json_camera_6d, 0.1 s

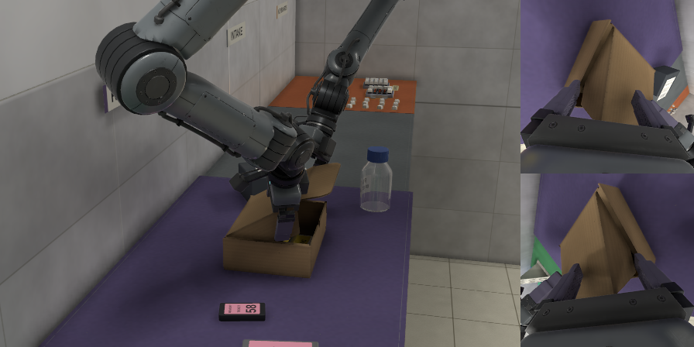R 87 24 1486, -34 93 -13, 53 30 79, 94. L 35 77 1324, -7 61 79, -14 -79 59, 94. Base. Camera 640, 0 -94 -33
{"right": {"position": [0.087, 0.024, 1.486], "rotation": [-0.778, -0.202, 0.594, 0.527, 0.304, 0.794], "gripper": 0.094}, "left": {"position": [0.035, 0.077, 1.324], "rotation": [-0.988, 0.070, -0.137, -0.138, -0.793, 0.593], "gripper": 0.094}, "base": [0.000, 0.000, 0.000]}

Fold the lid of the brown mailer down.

{"right": {"position": [0.086, 0.024, 1.486], "rotation": [-0.779, -0.201, 0.594, 0.527, 0.302, 0.794], "gripper": 0.094}, "left": {"position": [0.010, 0.051, 1.318], "rotation": [-0.971, 0.159, -0.180, -0.237, -0.753, 0.613], "gripper": 0.094}, "base": [0.000, 0.000, 0.000]}
